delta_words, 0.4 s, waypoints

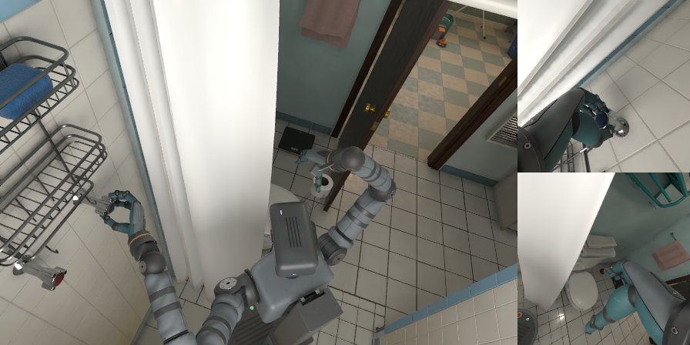R 264 791 610, 0 100 0, -45 0 89, 96, tips 15 -12 123, 21 106 124, 4 106 125, -13 107 122, -28 104 102. L -315 794 441, -95 1 30, -30 -6 -95, 26, tips 19 -29 123, 22 -68 125, 4 -72 125, -14 -74 121, -28 -67 109. Camera 2107, 10 79 60, 99 -13 0

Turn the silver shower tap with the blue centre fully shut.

R left 2 near 1 tipaway 0i500500500 L left 1 up 2 near 2 tipnear 31 cw 1 tipleft 10 close 15t493475490i498519494m501511497r502506499l500500500
